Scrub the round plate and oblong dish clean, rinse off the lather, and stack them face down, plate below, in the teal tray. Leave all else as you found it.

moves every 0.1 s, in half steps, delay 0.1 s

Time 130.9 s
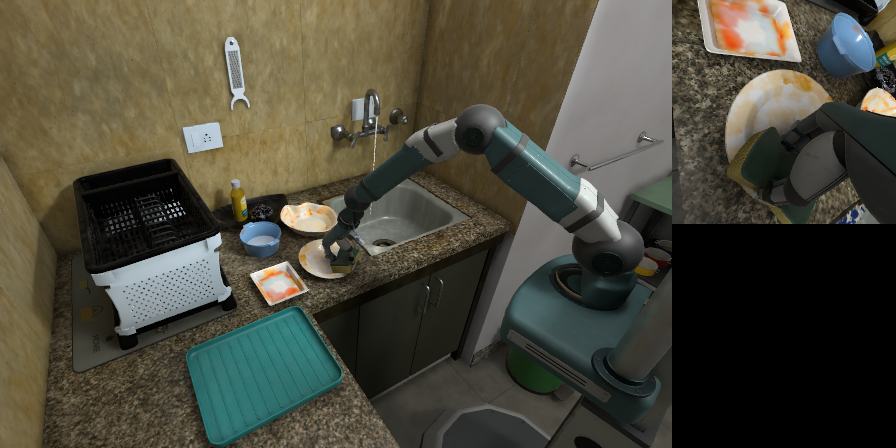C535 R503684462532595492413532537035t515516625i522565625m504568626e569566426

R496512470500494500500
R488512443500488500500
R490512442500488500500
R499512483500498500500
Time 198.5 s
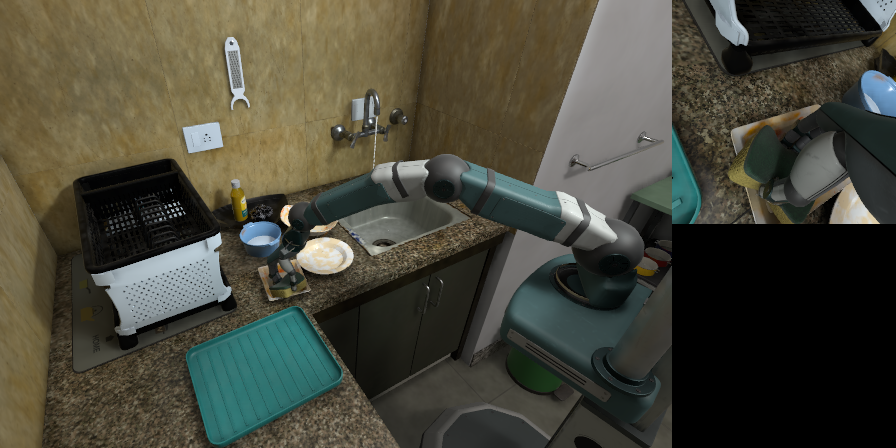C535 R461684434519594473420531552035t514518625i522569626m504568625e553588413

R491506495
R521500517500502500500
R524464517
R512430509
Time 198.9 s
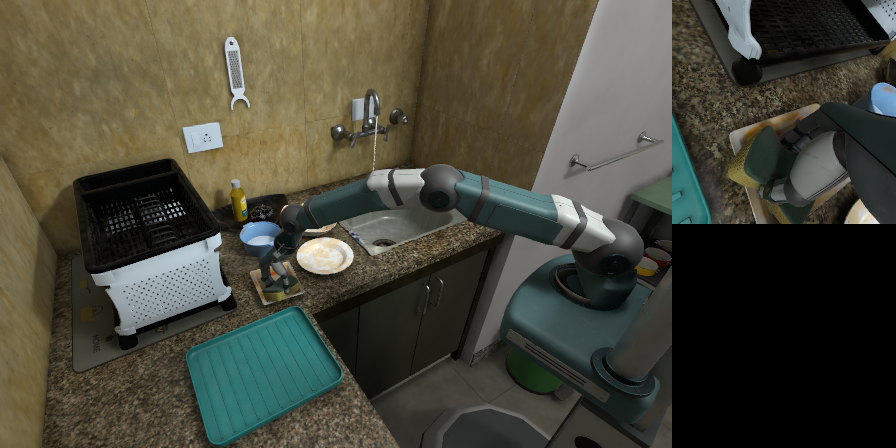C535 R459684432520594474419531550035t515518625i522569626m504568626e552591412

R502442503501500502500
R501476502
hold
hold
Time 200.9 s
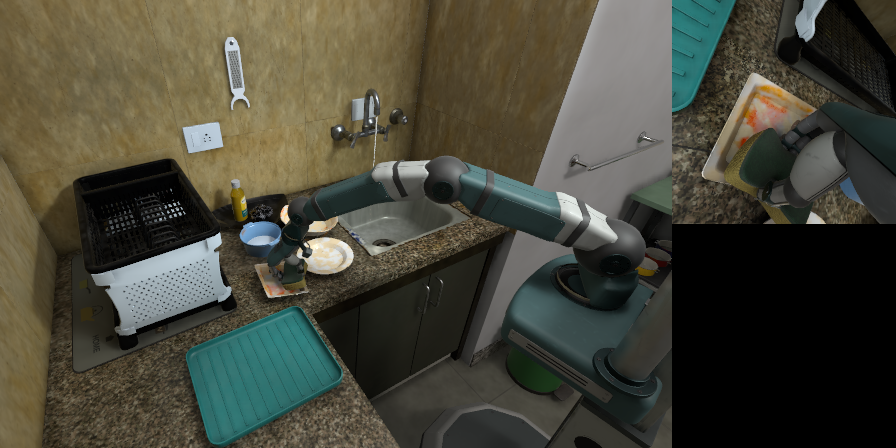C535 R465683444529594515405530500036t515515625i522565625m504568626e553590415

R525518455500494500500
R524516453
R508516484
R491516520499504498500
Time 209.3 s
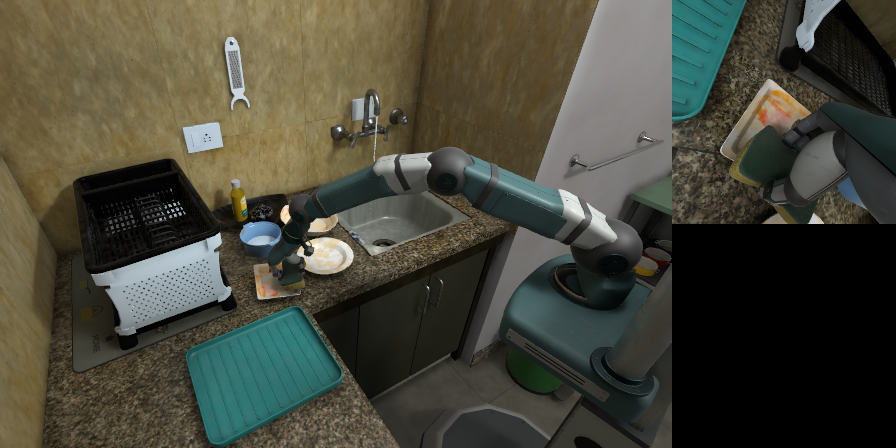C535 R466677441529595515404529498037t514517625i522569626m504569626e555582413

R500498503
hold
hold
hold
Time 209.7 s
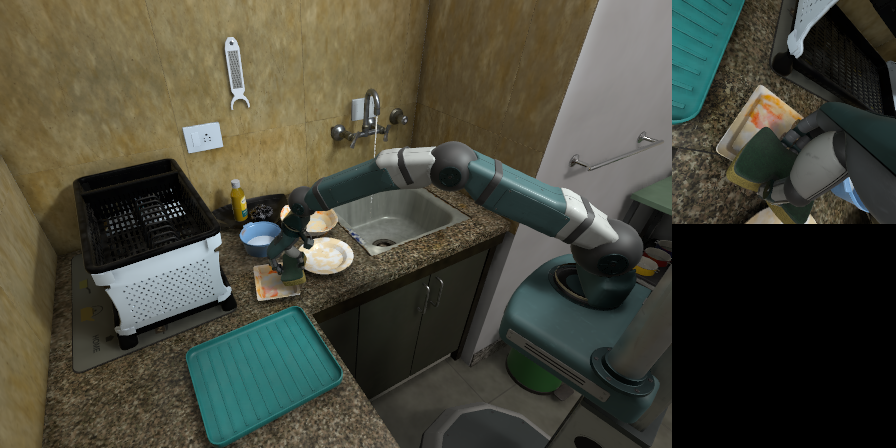C535 R466674441529595515404529499036t514518625i522569626m504569626e556580413

R496500498500504503500
R475498494496524524500
R451496490490544549500
R440494486483552562500
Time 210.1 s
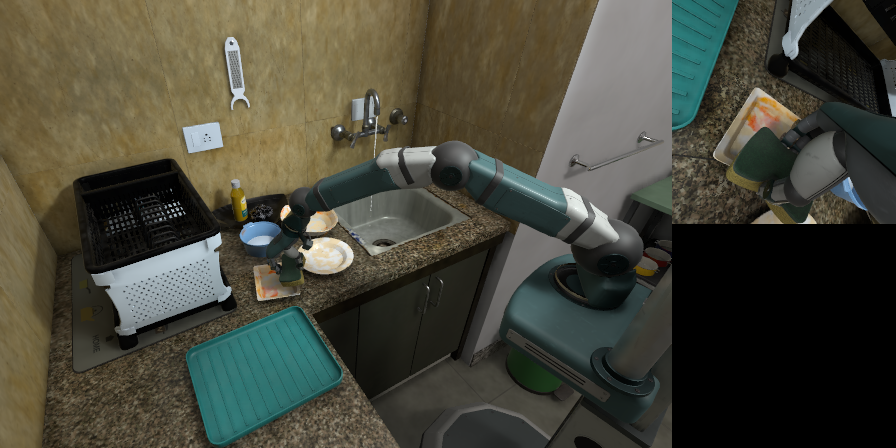C535 R464674441524596512403523505036t514518625i522569626m504569626e556579412

R439498487478550566500
R446514489476542560500
R457532491477532549500
R474548493485518530500
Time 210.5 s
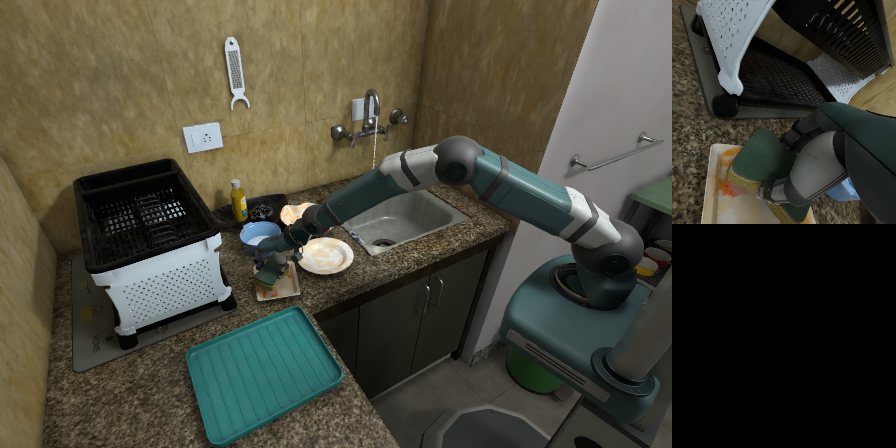C535 R450675438482598497409485539036t514518625i522569626m504569626e557577411

R491556492
R504538476500498503500
R511520466501494502500
R504514489502498499500
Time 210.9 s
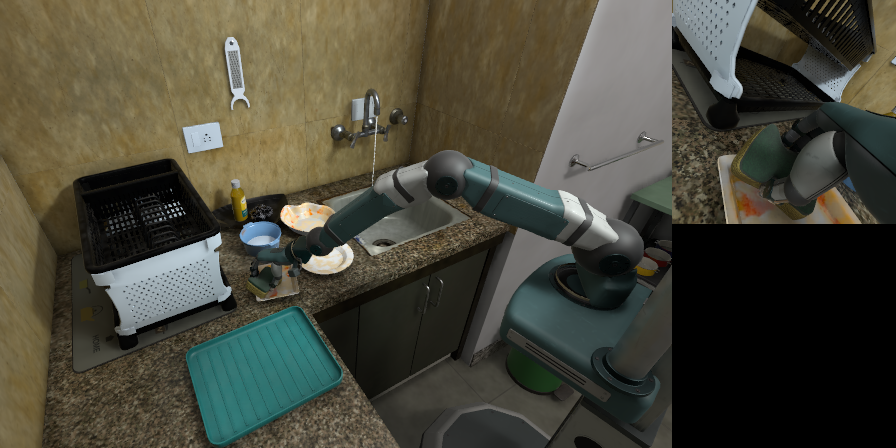C535 R446682435468594492415475547035t515519625i522570626m504570626e554584411

R495514527500504497500
R490512549499506498500
R490512549499506498500
R498512514500502497500
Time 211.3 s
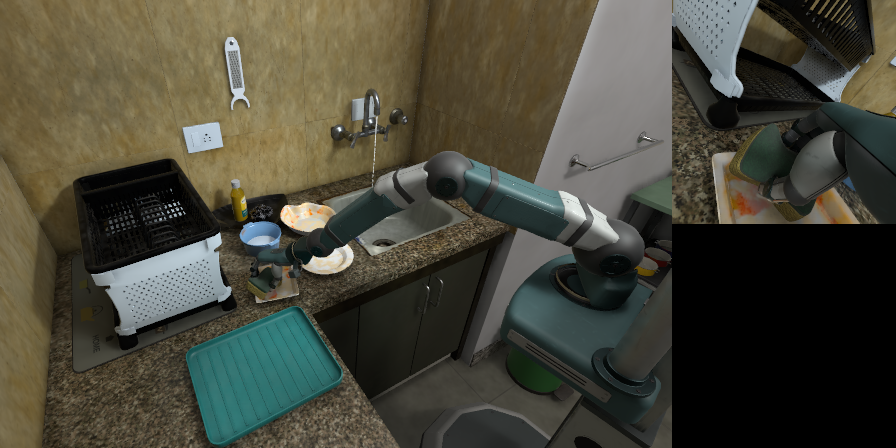C535 R446683438467594493416474548035t516519625i522569626m504569626e554585412

R509510475500496497500
R514510453500494497500
R513510452500494497500
R504510486500498497500
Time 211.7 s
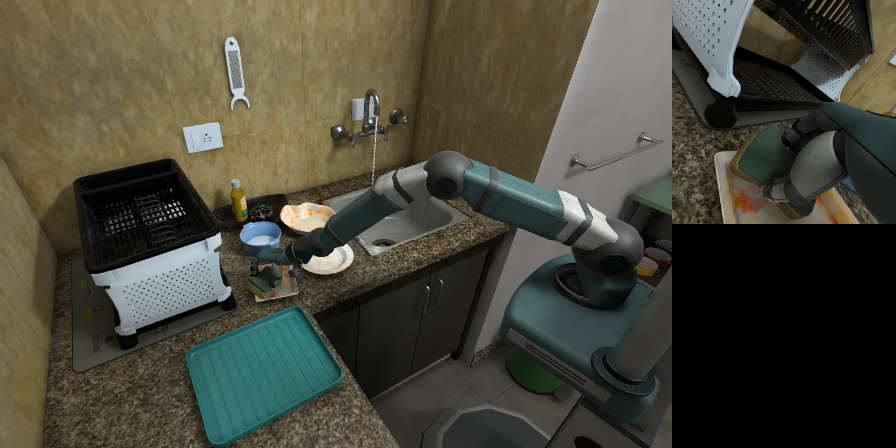C535 R446683436467594492415475547035t515520625i521571626m504570626e554584411

R494510525500502497500
R490510549500506497500
R488508550500506497500
R498508514500502497500
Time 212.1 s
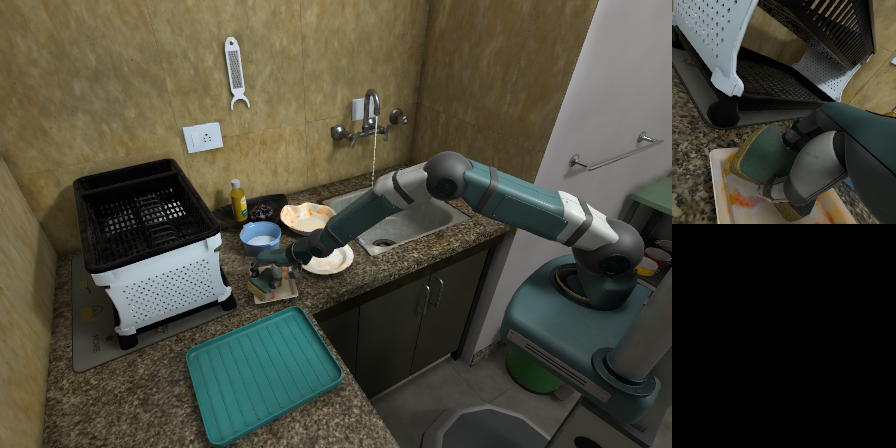C535 R446683438468594493416475548035t516520625i522569626m504569626e553585412

R509506475500496500500
R514506453500494500500
R513506452502494499500
R504506489500498497500
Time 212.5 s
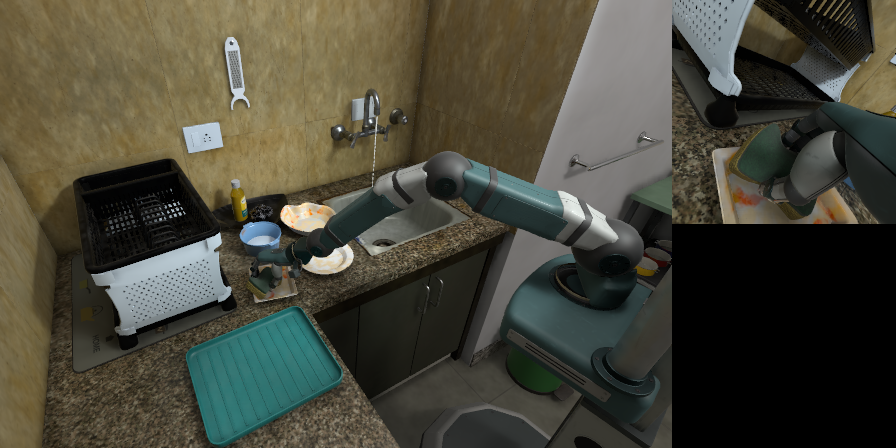C535 R447683435467594492415475547035t515520625i521570626m504569626e554584411

R494506528500504497500
R488506550499506498500
R490506549500506500500
R499506511502500499500
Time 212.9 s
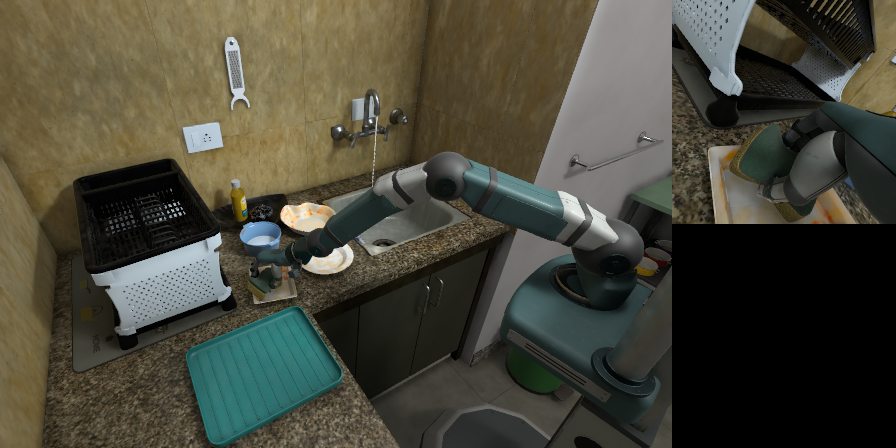C535 R446683438468594492416475548035t516520625i522570626m504569626e553586412

R509506473502496499500
R514506453502494499500
R513506454500494500500
R504506489499498498500
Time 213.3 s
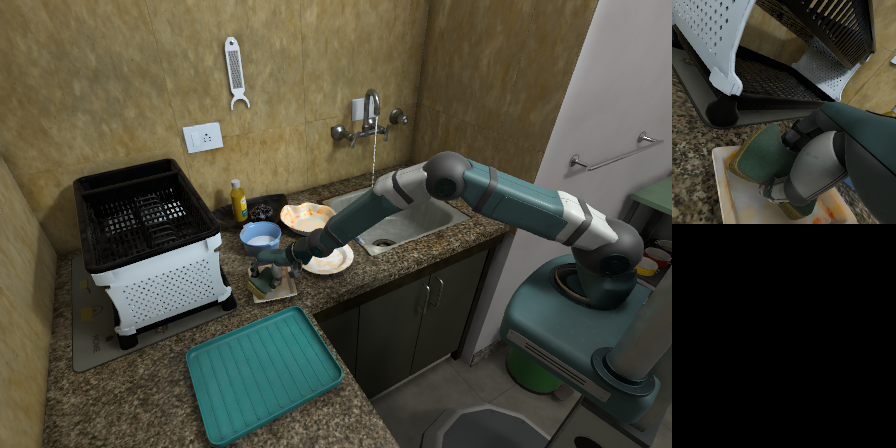C535 R447683435468594492415475547035t515520625i522570626m504569626e554584411

R494506525500504497500
R489506547500506497500
R490506549502506499500
R498506514500502500500
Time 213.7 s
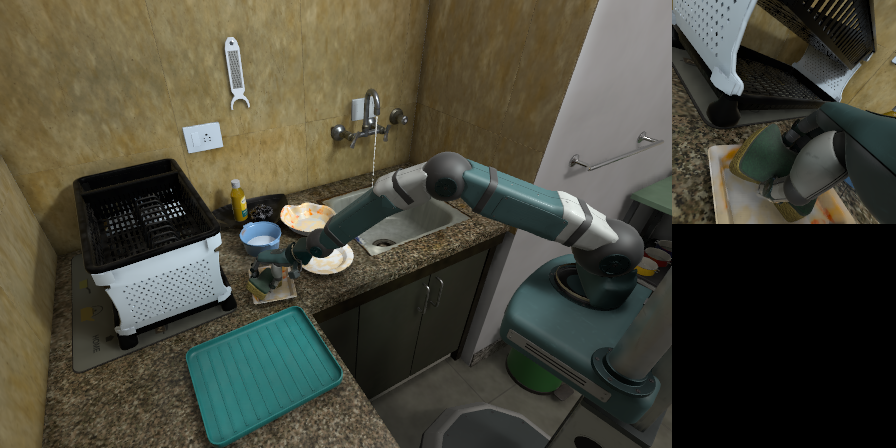C535 R446683438468594492416475548035t516520625i522570626m504569626e553586412

R508504478500496500500
R509504473
hold
hold
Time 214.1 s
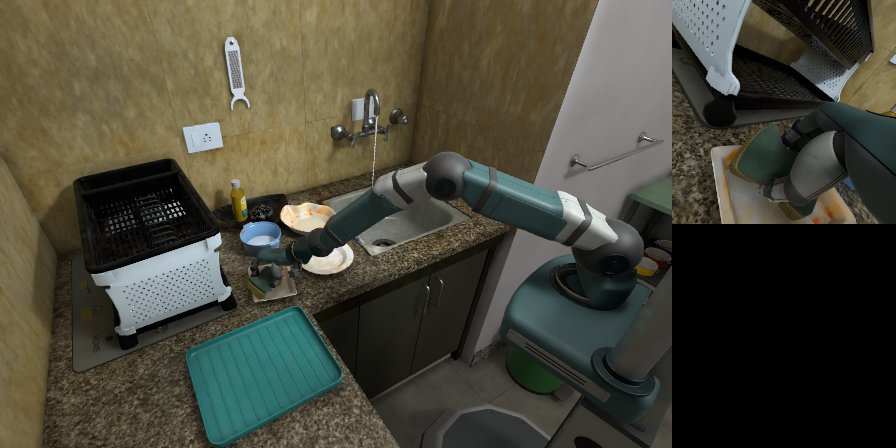C535 R446683437467594493416475547035t515520625i522570626m504569626e554585412

hold
R507508477500496497500
R510512464500494497500
R504510489500498497500
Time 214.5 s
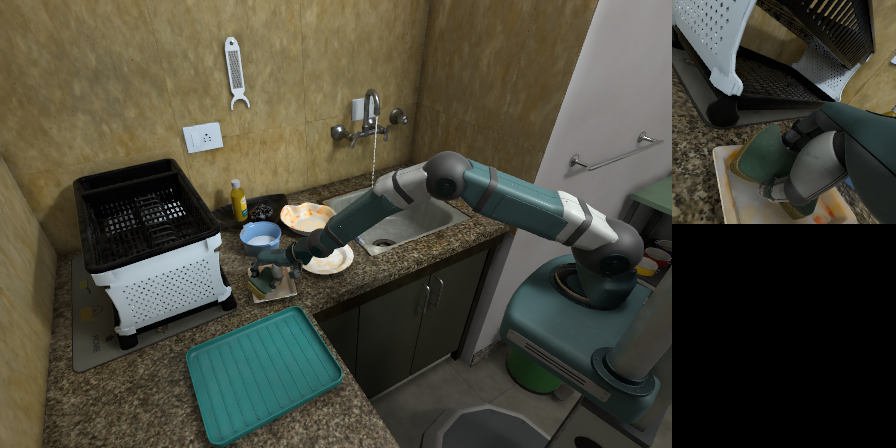C535 R447684435468594492415475547034t515520625i522570626m504569626e554584411

R495510527499504498500
R488510550500506500500
R490510549500506500500
R498510514502502499500
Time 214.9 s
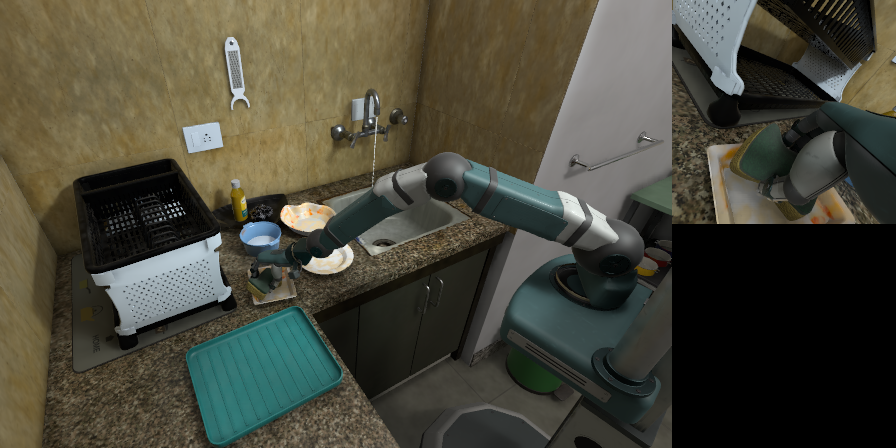C535 R446684438468594493416475548034t517520625i522570626m504569626e553586412

R509510475502496499500
R514510453502494499500
R513508452499494498500
R504508486500498497500
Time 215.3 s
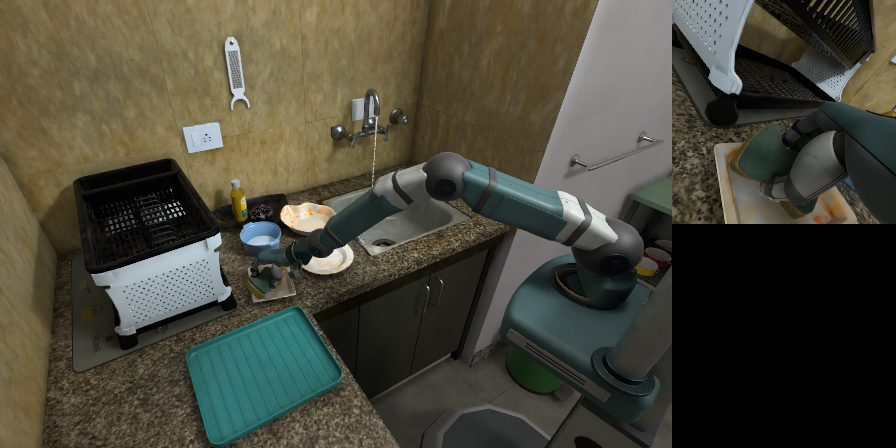C535 R446684436468594492415475547033t515522625i521570626m504570626e553585411

R495508527502502499500
R490510549500506500500
R490510549499506498500
R498510514
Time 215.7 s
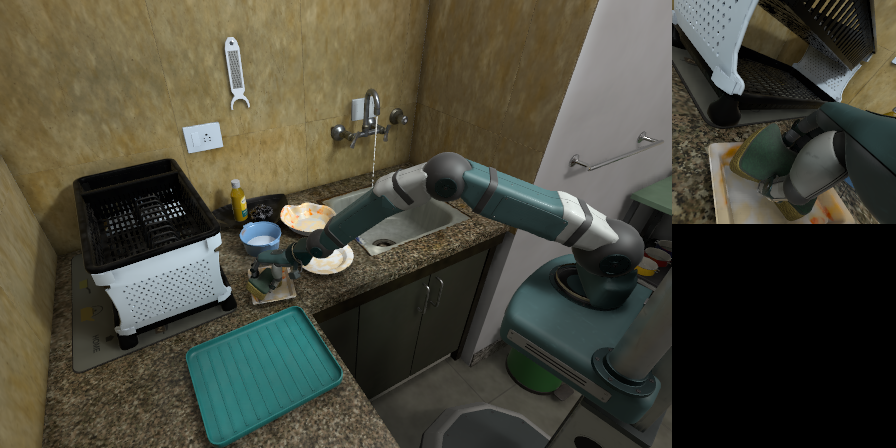C535 R446684438468594493416475548034t517521625i522570626m504569626e553586412

R507510477502496499500
R514508453502492499500
R514508453
R506508488
